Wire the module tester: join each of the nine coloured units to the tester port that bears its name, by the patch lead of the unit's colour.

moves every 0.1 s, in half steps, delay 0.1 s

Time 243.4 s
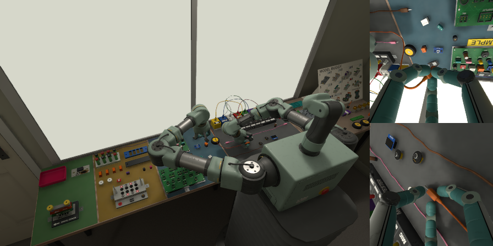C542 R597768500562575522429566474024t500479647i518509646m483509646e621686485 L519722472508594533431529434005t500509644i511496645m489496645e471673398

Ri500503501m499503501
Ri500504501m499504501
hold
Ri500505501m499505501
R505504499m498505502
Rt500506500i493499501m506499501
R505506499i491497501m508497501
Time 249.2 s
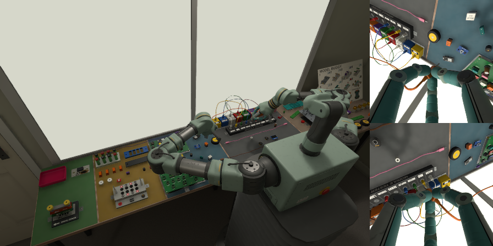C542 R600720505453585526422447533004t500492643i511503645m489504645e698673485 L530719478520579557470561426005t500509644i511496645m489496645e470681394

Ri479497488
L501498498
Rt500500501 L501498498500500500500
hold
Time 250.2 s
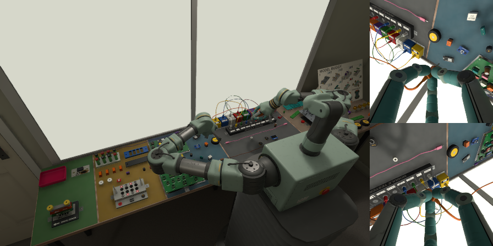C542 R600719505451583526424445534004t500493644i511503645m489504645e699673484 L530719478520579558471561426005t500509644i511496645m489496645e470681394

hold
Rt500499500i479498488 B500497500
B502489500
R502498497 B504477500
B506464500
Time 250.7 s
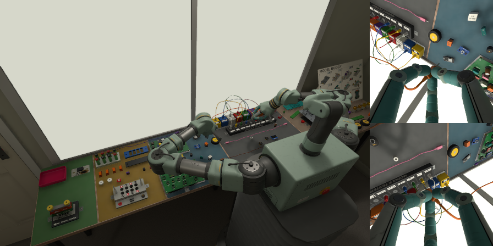C542 R601719506452584527423445534005t500492644i511504645m489504645e700673485 L531719479521579558471561426005t500509644i511496645m489496645e471681394

B507452500
B509443500
B510437500
B510435500
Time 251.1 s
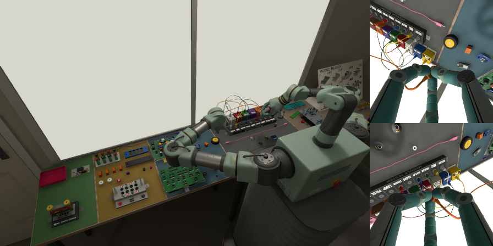C542 R620720516452583526424445534005t500492644i511504645m489504645e716673494 L549719489520579558471561426005t500509644i511496645m489496645e487681404

B510435500
B509438500
B509443500
B507451500
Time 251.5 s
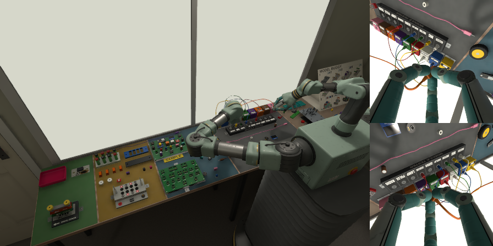C542 R642720529451583526424445534005t500492644i511504645m489504645e738673507 L572719502520579557471561426005t500509644i511496645m489496645e509681416

B506461500
B504473500
B503486500
hold
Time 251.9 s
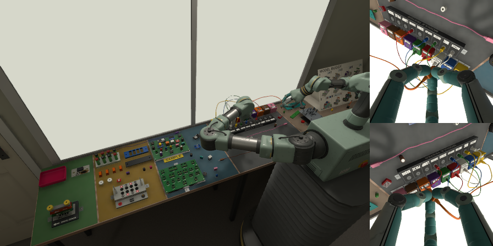C542 R656720537451583526424445534005t500492644i511504645m489504645e752673515 L585719510520579557471561426005t500509644i511496645m489496645e524681424

Ri479497488
hold
R504498500500502500500
hold
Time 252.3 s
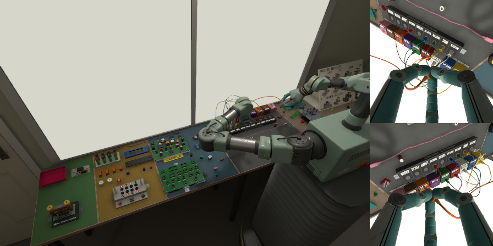C542 R654719536452583526423445533005t500492644i511503645m489504645e753673516 L583719509520579558471561426005t500509644i511496645m489496645e524681424

hold
hold
hold
hold
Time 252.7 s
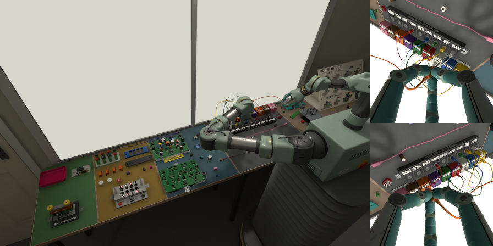C542 R655720537452583527424445534005t500492644i511503645m489504645e753673516 L585719510520579558471561426005t500509644i511496645m489496645e525681425

R495492504501504503500 L509494505503498499500
R492490516503508507500 L522492518505496496500
R481496542505512510500 L546496540508496495500
R471504567506514513500 L567506559509494494500
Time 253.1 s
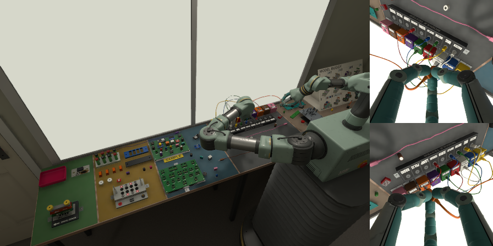C542 R654719538451582528426443536005t500492644i511503645m489504645e753673516 L586719511520578559472562427005t500509644i511496645m489496645e525682426

R460514593507518516500 L587514576510494495500
R454518610507522519500 L597522587511492493500
R449524619507522519500 L598532590513492494500
R448528616507522519500 L590546587513492494500
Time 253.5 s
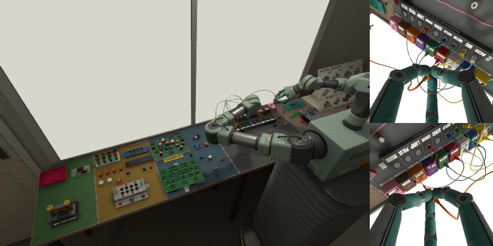C542 R647721554447577536435436541005t500492644i511503645m489504645e748678518 L600721524521574564477567429005t500509644i511496645m489496645e532686440

R451548601509520517500 L570570573510494495500
R457570579508516514500 L545592560508496495500
R463588557505512510500 L522606544
R469594540503508507500 L509608536504498498500
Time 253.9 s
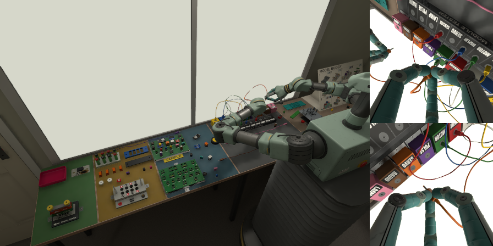C542 R640730571445571545445429545005t500492644i511503645m489504645e739686520 L611733537521570568482571432005t500509644i511496645m489496645e544697452

R475588527 L504598528503498499500
R480578518502502504500 L504584524
R484562511 L505566519
R488548509 L505550515
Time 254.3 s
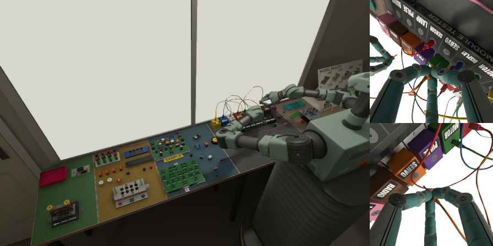C542 R635744576444569547448428546005t500492644i511503645m489504645e733696519 L612749542521570569483572433005t500509644i511496645m489496645e550709451

R492526505 L502532508
hold
Lt500492496i484507491m516507491
hold
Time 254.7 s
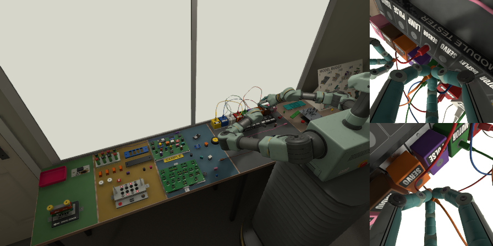C542 R634749577444568547449427545005t500492644i511503645m489504645e730700519 L612755544520569569483572433005t500509644i511496645m489496645e552713451

hold
hold
hold
Lt500494497
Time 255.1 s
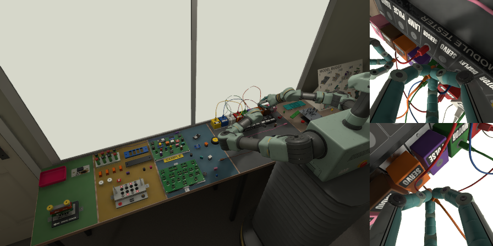C542 R634749577444568547449427545005t500492644i511503645m489504645e730700519 L612755544520569569483572433003t500506643i511497645m489497645e552713451

hold
R500498496 L500496496
R501502494 L501500494
R503506490 L502504489499500502500m517507491
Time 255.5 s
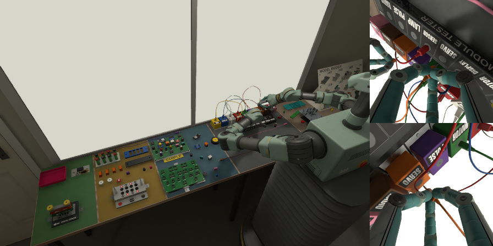C542 R634749577444568547449427545005t500492644i511503645m489504645e730700519 L612755544520569569482572433003t500506643i511497645m489497645e552713451

R507508488 L503508488496500502500
R507508488501500498500 L505508489
R504506493 L503508495i483507490
R500506500 L500506500t500494497m517507490
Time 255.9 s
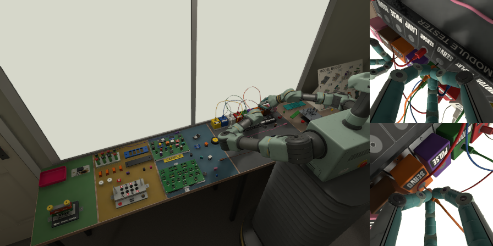C542 R635751576444568547448427545005t500492644i511503645m489504645e731701518 L613756542520571568482571432003t500505643i511497645m489497645e552713451

R498504503 L498504503
R498504503 L496502502
R497504501 L497504501
R498506499 L498508499i482507490
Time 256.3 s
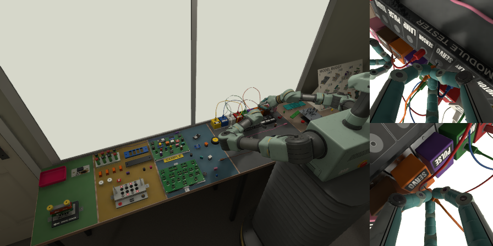C542 R635752577445569547448427545005t500492644i511503645m489504645e731701518 L612758543520571568482571432003t500505643i511497645m489497645e553714451

R499508497 L499510497
R500510496 L499512497
hold
hold
